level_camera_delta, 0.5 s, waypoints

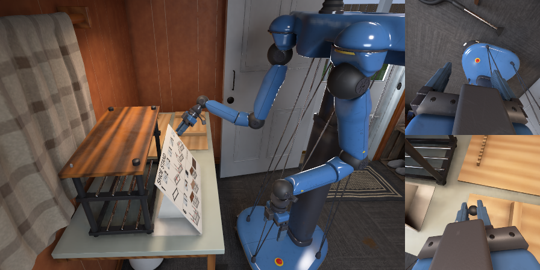R -142 659 1175, -63 73 -26, -38 0 92, 23. L 299 836 644, 0 100 0, -29 0 96, 94. Base. Camera 1549, 0 50 86, 100 1 0

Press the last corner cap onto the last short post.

R414332516500565500477 B500500500
